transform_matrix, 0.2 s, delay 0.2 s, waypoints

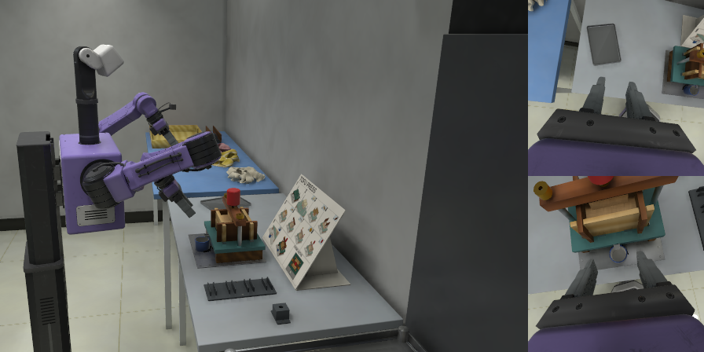R 364 -37 941, 60 -9 -80, -14 -99 0, 70. L 410 379 1085, 56 -10 -82, -17 -98 0, 38. Base. Camera -38 -1599 1526, 39 88 -27, 92 -39 3
right matrix: 0.789 -0.145 0.598 0.364 -0.116 -0.989 -0.087 -0.037 0.604 -0.001 -0.797 0.941; gripper: 0.070
left matrix: 0.809 -0.175 0.562 0.410 -0.144 -0.985 -0.100 0.379 0.571 0.000 -0.821 1.085; gripper: 0.038
base: 0.000 0.000 0.000

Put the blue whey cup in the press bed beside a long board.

done
